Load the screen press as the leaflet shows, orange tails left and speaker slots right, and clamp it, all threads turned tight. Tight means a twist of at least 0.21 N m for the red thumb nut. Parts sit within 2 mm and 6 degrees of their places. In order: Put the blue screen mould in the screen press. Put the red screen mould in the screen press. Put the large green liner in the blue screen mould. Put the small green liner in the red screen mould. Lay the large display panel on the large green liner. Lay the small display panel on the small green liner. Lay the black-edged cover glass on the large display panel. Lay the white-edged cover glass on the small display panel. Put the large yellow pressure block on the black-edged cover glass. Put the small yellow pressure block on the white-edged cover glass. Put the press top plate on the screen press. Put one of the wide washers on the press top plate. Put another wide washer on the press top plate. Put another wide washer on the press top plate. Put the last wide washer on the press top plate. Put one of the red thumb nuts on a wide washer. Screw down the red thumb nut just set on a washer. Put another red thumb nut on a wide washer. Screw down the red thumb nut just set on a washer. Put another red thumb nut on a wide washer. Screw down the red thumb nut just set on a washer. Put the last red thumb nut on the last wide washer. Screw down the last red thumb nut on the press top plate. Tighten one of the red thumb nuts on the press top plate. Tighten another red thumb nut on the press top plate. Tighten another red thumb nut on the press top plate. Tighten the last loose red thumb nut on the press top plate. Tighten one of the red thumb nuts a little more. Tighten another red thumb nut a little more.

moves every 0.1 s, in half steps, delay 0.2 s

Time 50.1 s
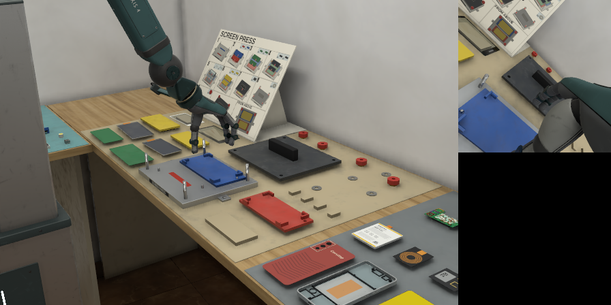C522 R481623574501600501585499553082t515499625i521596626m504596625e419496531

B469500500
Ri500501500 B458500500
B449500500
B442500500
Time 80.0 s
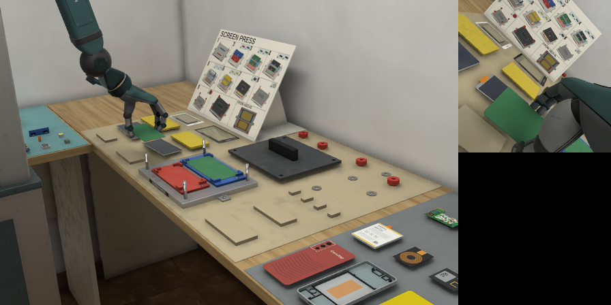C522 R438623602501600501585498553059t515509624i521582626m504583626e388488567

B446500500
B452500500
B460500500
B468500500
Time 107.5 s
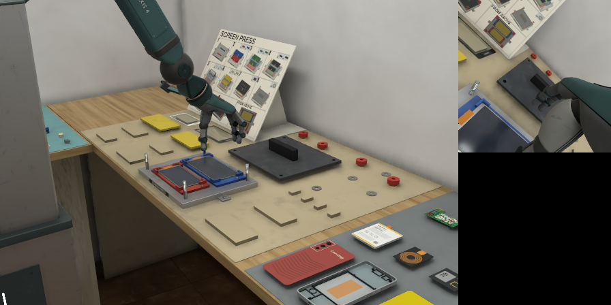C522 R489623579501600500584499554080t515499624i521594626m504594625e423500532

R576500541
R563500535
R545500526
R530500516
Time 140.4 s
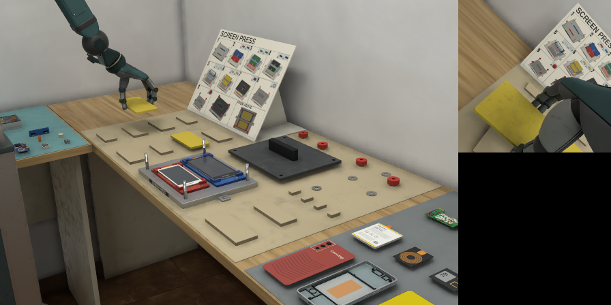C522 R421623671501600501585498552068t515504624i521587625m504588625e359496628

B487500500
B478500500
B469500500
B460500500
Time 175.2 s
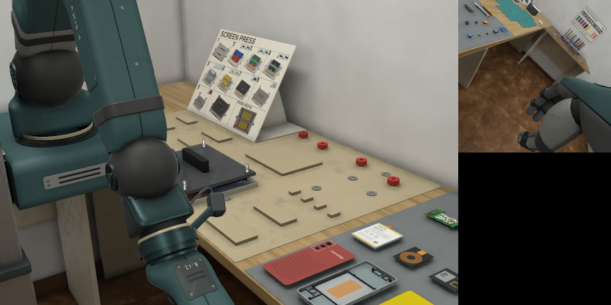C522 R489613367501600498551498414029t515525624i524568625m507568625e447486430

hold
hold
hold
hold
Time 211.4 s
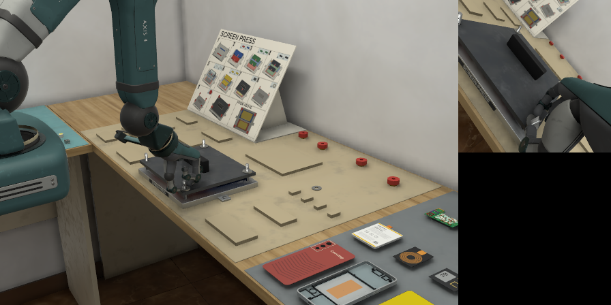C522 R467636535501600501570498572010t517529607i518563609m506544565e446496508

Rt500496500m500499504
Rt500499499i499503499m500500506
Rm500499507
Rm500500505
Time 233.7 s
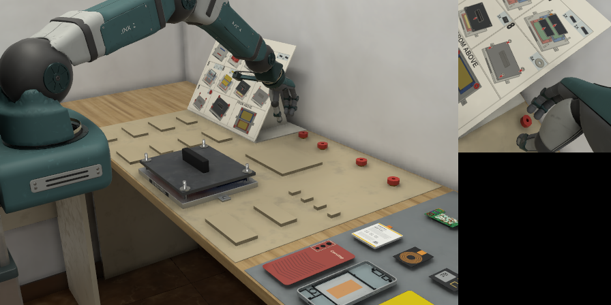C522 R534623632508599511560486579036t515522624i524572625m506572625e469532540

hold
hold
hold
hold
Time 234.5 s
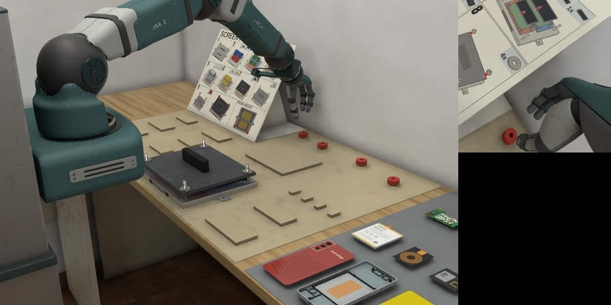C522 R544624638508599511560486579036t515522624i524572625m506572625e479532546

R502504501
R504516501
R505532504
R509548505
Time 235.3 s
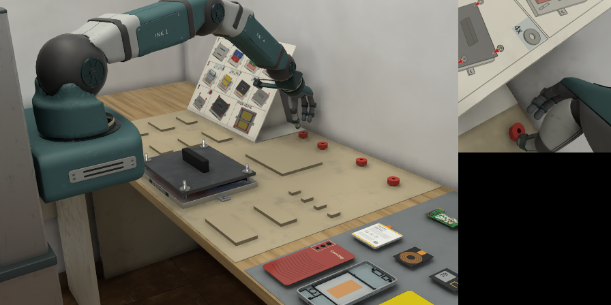C522 R546633639508599511560487579036t515522624i524572625m506572625e480542547

R500522500
R501514498
hold
hold
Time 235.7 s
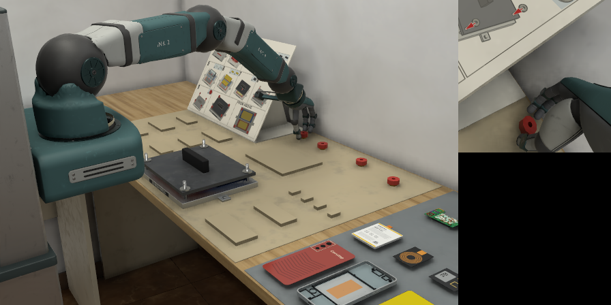C522 R546641640508599511560486579036t515522624i524572625m506572625e481549548

R500504500t500504500i500496500m500495500
hold
Ri500496500m500495500
Rt500504500i500496500m500495500
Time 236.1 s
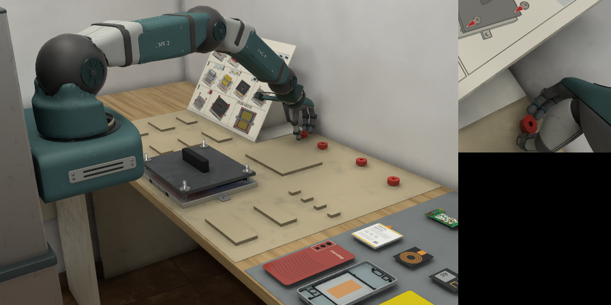C522 R546641639508599511560486579033t515523624i524570625m506570625e481549548

Rt500504500i500496500m500495500
Rt500504500i500496500m500495500
Rt500502500i500495500m501500500
Rt500499500i500495500m500501500
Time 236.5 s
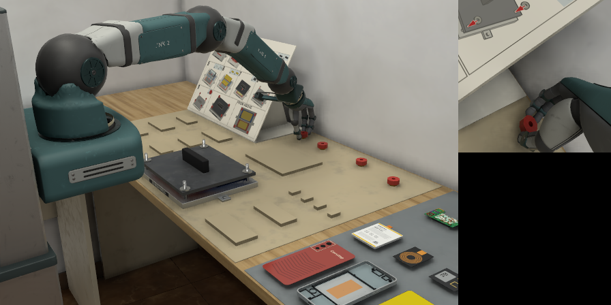C522 R546641639508599511560486579025t515525624i524565625m506564625e481549548

Rt500504499i500499499m500498499
Rt501509498i499498499m500495499
Rt501513497i499497498m500494498
Ri499496499
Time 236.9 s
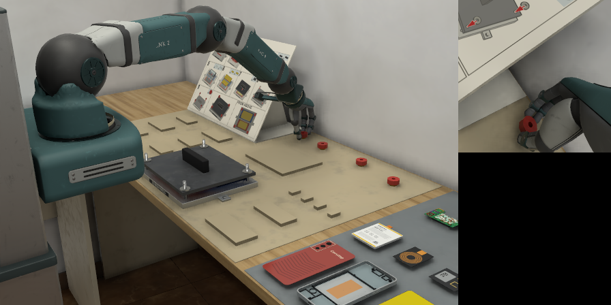C522 R546641639508599511560486579024t515525624i524563625m506564625e481549548

hold
Ri499495499
hold
R500500500
R500480500
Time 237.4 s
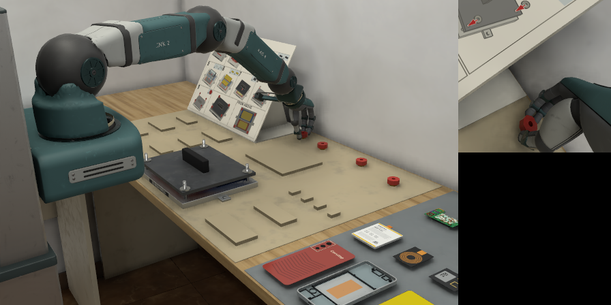C522 R546641639508599511560486579022t515527624i524564625m507563625e481549548

R502454501
R500420500
R495404496
R468420482500498500500
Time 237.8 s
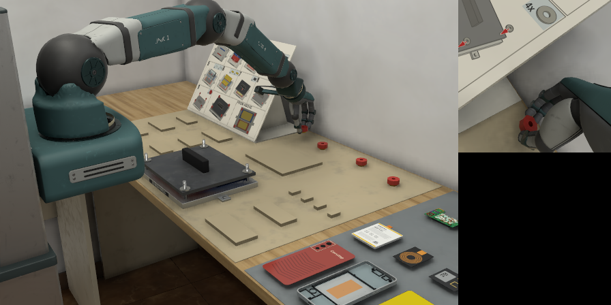C522 R546634640509599511560486579022t515527624i524564625m507563625e481545547

R436450466500496500500
R416476456500494500500
R405492452499492502500
R402500449497492501500
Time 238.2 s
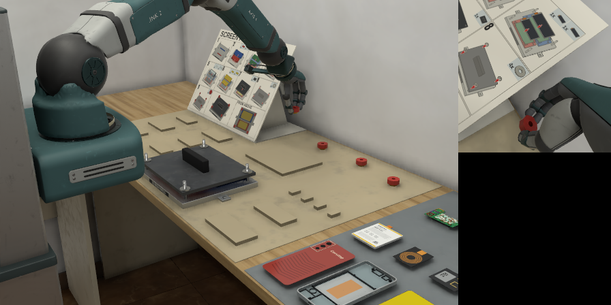C522 R537619635509599512558485580022t515527624i524564625m507563625e477524545

R402502449497490501500
R402502449497490501500
R401502450499490502500
R401502450499490502500
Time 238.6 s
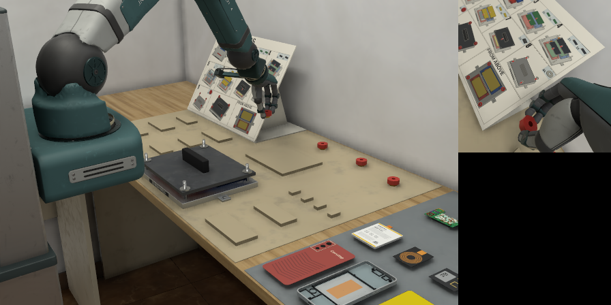C522 R516619623508599512553485584022t515527624i524564625m507563625e469508541

R400502452499488502500
R401502450497488501500
R405502452497488501500
R413502459499488502500
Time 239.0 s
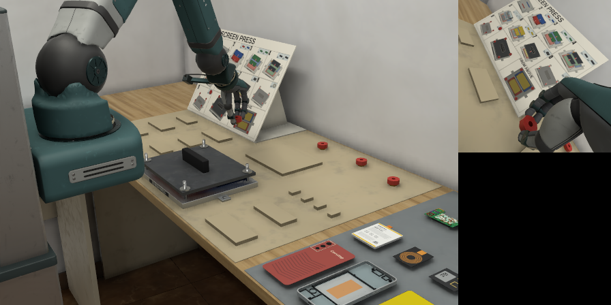C522 R495619612507599513546485588022t515527624i524564625m507563625e460498537

R427502467499490502500
R447500476499492502500
R465500485
R481500493500498500500
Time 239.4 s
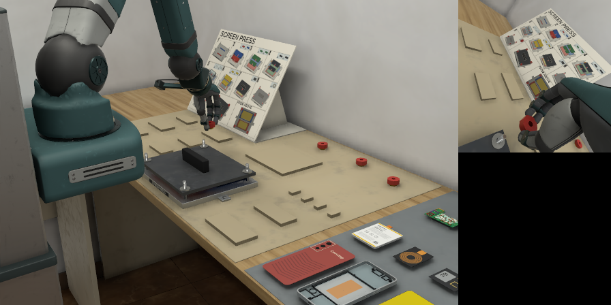C522 R478619604506599513539486591022t515527624i524564625m507563625e453492534

hold
hold
hold
R500516500497500501500
R500530500495500502500
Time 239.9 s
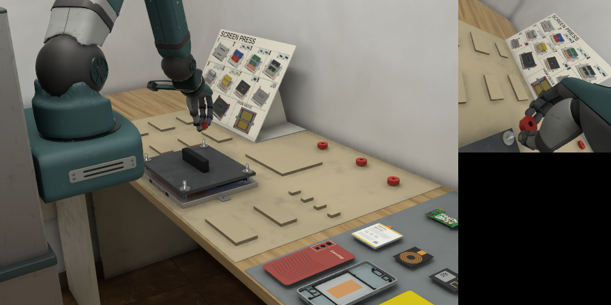C522 R475619602505599513537486592022t515527624i524564625m507563625e451491534

R499530502495500502500
R499526502
R500520500
R500518500
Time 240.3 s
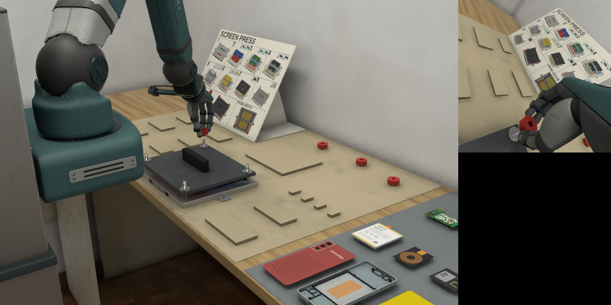C522 R475624603504599510538489592022t515527624i524564625m507563625e452494537

R500518500
R501522498498500499500
hold
hold
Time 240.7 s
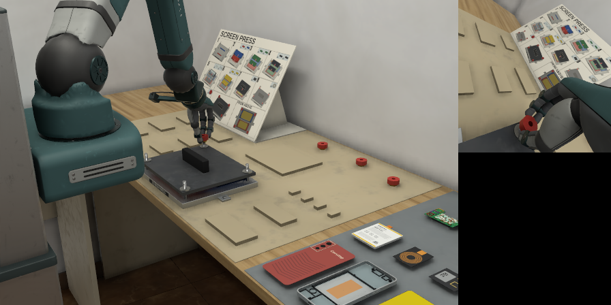C522 R475628603504599510538489592022t515527624i524564625m507563625e453497540

R498500499500500500500
Rt501509498m499494498
Rt501507499i500496499m500495499
Rt500502500i500499500m500498500
Rt500499500i500501500m500501500
Rt500497500i500503500m500503500
Rt500495500i500505500m500505500
Rt501495500i500507500m500508500
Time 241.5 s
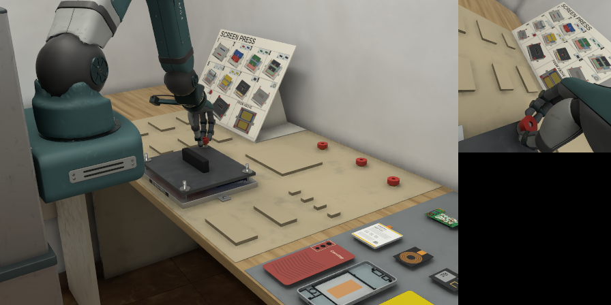C522 R475630603504599510537489592023t515526624i524565626m506564626e454498540

R500500500t501498500i500504500
Rm500503500
R500500500498500499500
R502502501490500503500m500499500
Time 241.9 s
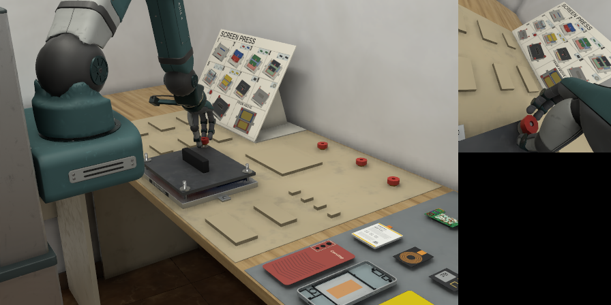C522 R474630602504599510537489592035t515522624i524571626m506572626e454498540

R497506501483500506500
R475504499487496506500
R462502494495492502500
R508500478498502499500
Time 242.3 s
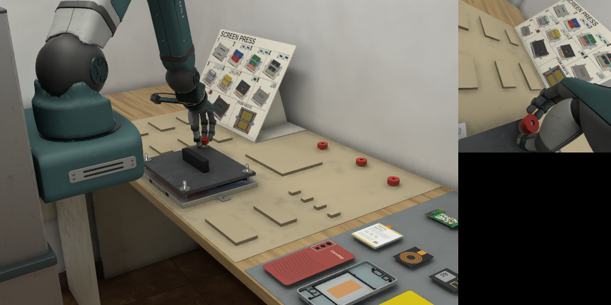C522 R474631602501600503537497593035t515522624i524571626m506572626e453498540

R562500472500516500500
R561500497m500494498
R527500529500502500500m500497499
R476500542500492500500
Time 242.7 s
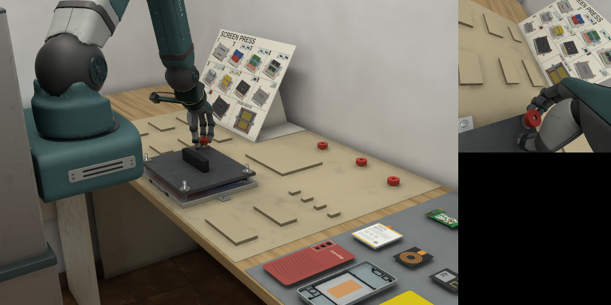C522 R476631599501600501539499592038t515522624i525575626m506574626e454497539

R439500533500486500500
R442498500500488500500t503503500m500501500
R471500470
R525502456500508500500
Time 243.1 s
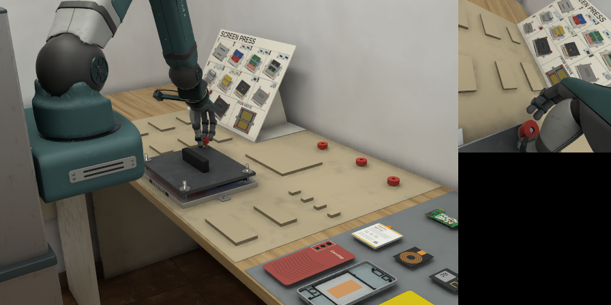C522 R473631606500600501535499594038t513519625i524571626m507571625e452499542

R569500464502518501500
R563502496m499495499
R529502530
R476500542500492500500
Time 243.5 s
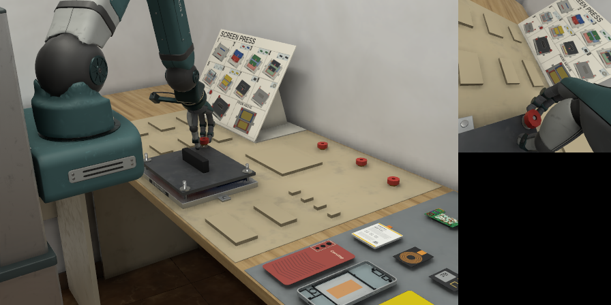C522 R476631599501600501539499592038t515522624i525575626m507574626e454497539

R437500532500484500500
R441498499500488500500
R471500470t504504500
R527500457500508500500t501501500
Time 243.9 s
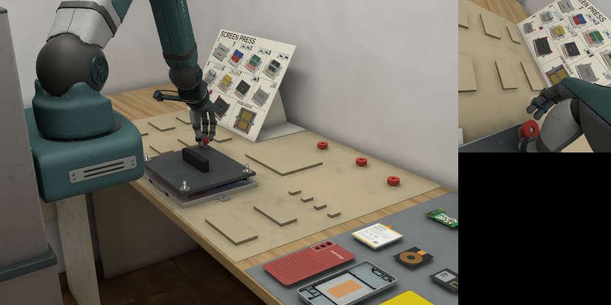C522 R473631606500600501535499594038t512519625i524571626m506571625e452499542

R571500464500518500500
R562502495
R527500529500502500500
R476498542500492500500
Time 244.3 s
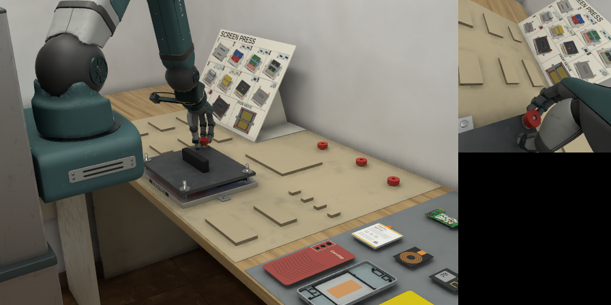C522 R476631599501600501539499592037t516522624i525575626m507574626e454497539

R437500532500486500500
R440500501500488500500
R471500470500496500500t503504500
R527500457502508501500t501501500
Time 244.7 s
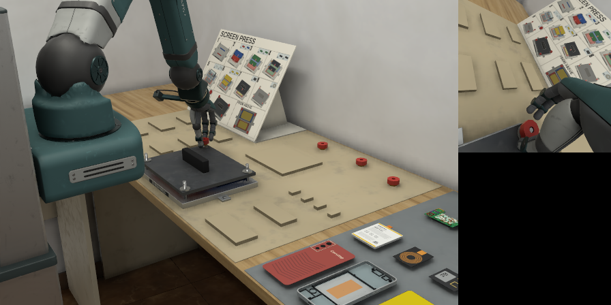C522 R473631606500600501535499594038t513519625i524571626m506571625e452499542

R571500464502518501500
R562502495
R527500529
R476500542500492500500
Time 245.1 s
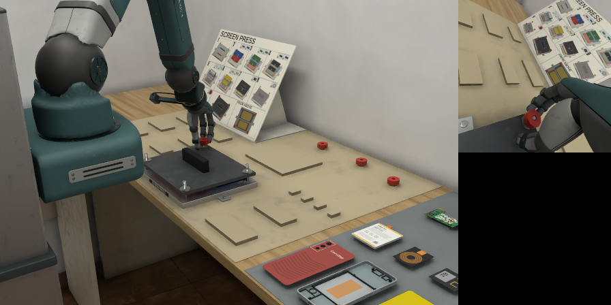C522 R476631600501600501539498592037t516522625i525575626m507573626e454497539

R437500532500484500500
R442498500500488500500
R471500470t503504500
R525502456500508500500t500502500
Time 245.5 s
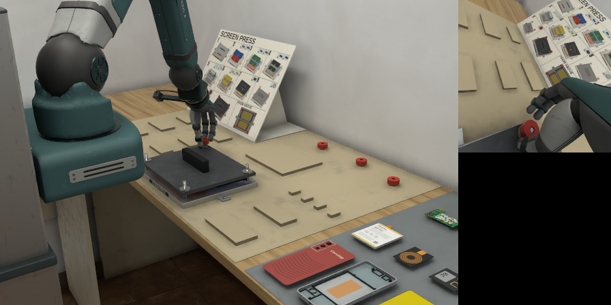C522 R473631606500600501535499594038t513519625i524571626m506571625e452499542

R569500464500518500500t500501500
R563502496
R529500530500502500500
R476500542500492500500
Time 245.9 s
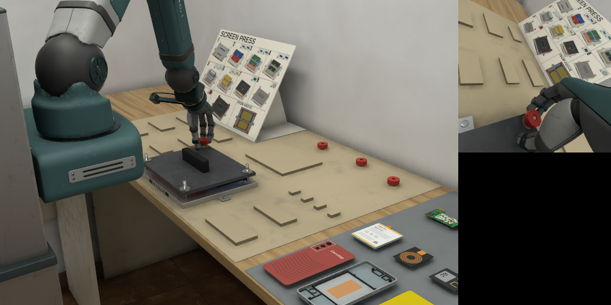C522 R476631599501600501539499592037t515523625i525575626m507574626e454497539

R437500532500484500500
R441498499
R471500470
R527502457500508500500
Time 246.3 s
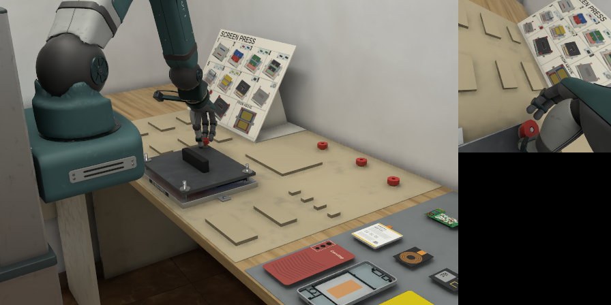C522 R473631606501600501535499594038t513519625i524571626m506571625e453499542

R568500459500518500500
R557502472
hold
R506500496500502500500i499494499
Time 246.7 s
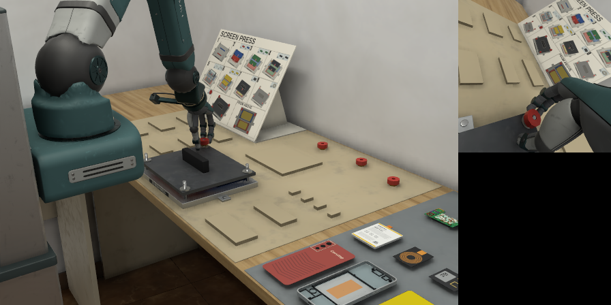C522 R476631599501600501539499592038t515522625i525576626m507574626e455497539

Ri499496499
Ri499496499
hold
Ri500498500
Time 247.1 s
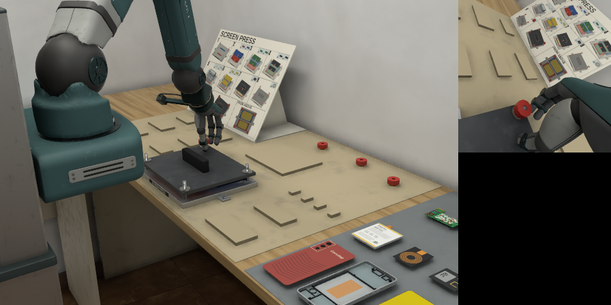C522 R479631598501600501542499591034t515522625i524572625m506571625e456498539

R502498511
R506498534500498500500
R487500546500492500500i500501500
R448502543500486500500i500502500
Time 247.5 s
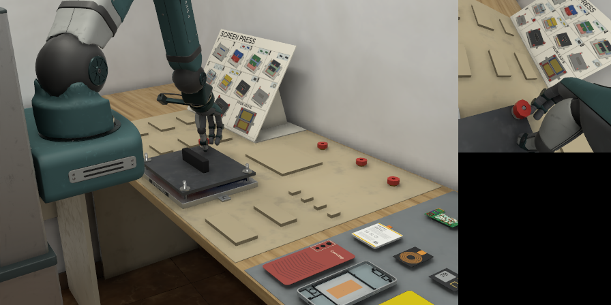C522 R479631598500600501542499591033t515523625i523569625m506571625e456498539

R434500518500486500500
R450498486500492500500
R496500460500502500500
R553500454502514501500
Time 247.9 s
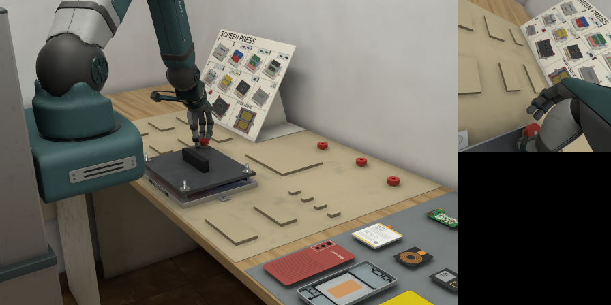C522 R471631606501600501534499594036t514520625i523571625m506571625e452499542

R570500479500516500500
R548502516m499494499
R502500539500498500500m500499500
R451500541500488500500i500499500
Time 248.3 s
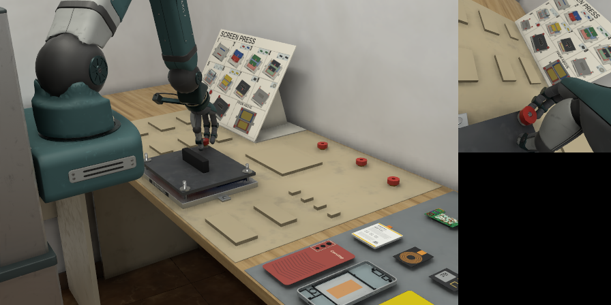C522 R477631599501600501540499592036t515522625i524575626m507572625e455498539

R436498517500486500500
R451498484500490500500
R498500461500502500500
R555500456502516501500
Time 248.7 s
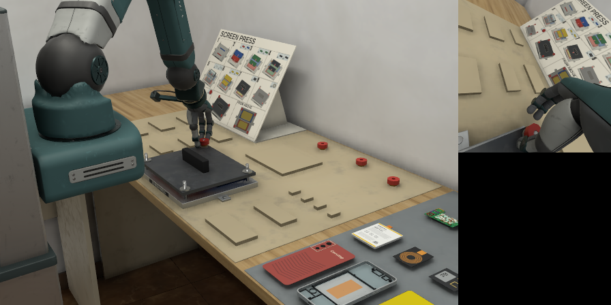C522 R471631606500600501534499594036t514520625i524571625m506571625e452499542

R570502479500516500500
R548502514m499495499
R502498539500496500500
R451500541500488500500
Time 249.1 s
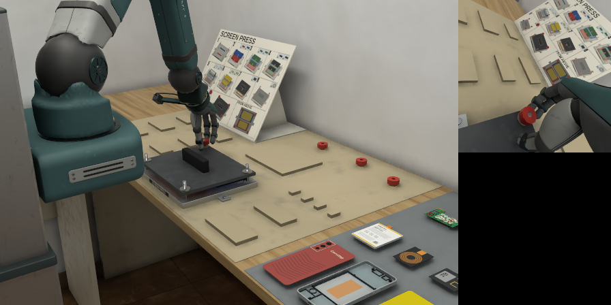C522 R477631599501600501540499592036t515522625i524574626m507572626e455498540

R436500517500486500500
R451500484
R496500460500502500500
R555500456500514500500
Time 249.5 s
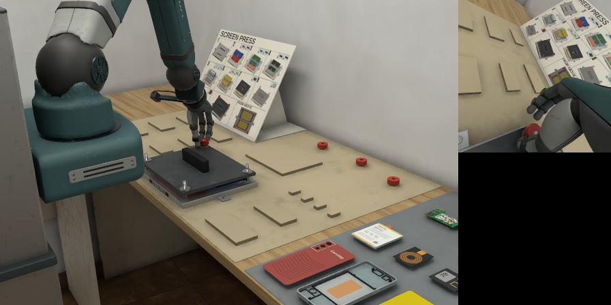C522 R471631606501600501534499594036t514520625i524571625m506571625e452499542

R572500480500516500500m500498499
R548500514
R501498539500498500500m500499500
R451500541500486500500
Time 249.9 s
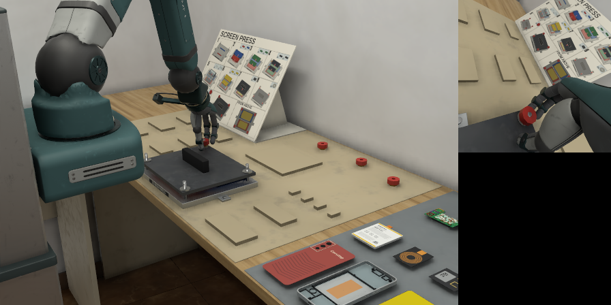C522 R478631599501600501540499592036t515522625i524574626m506572625e455498540

R436500517500486500500
R451500484500492500500
R496500460500502500500
R555500456500514500500
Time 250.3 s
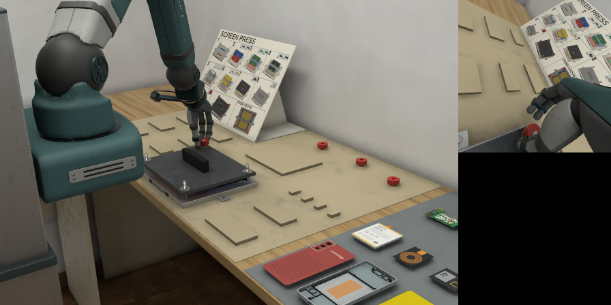C522 R471631606501600501534499594036t514520625i524571625m506571625e452499542

R572500480500516500500
R548502516
R501500539500498500500
R451500541500488500500
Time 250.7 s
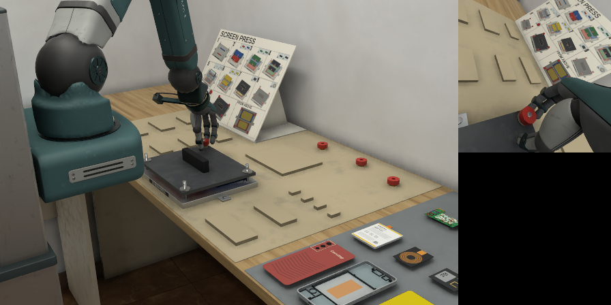C522 R477631599501600501540499592036t515522625i524575626m507572626e455498539

R436498517500486500500
R452498484
R498502461500502500500
R553500456500514500500
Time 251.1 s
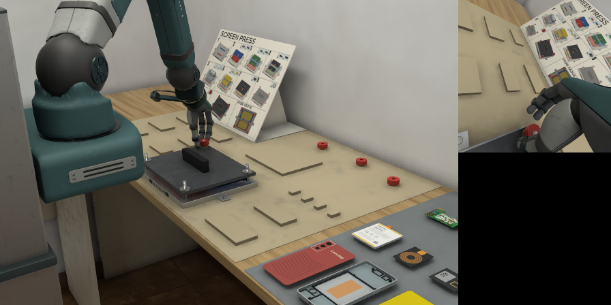C522 R471631606500600501534499594036t514520625i524571625m506571625e452499542

R570500479500516500500
R548502514
R502500539500496500500
R451500541500486500500
